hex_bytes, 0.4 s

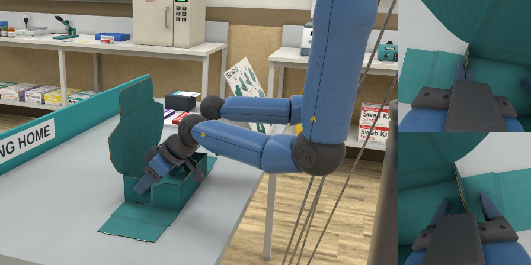R -56 525 1275, -47 87 14, 30 0 96, 71. L -137 498 1055, -59 78 19, 30 -1 95, 7. Base. Camera 546, 1 31 95, 100 -2 0

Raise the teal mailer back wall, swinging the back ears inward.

8177FA7D98008317FCFAC800800800800800800F23800800800
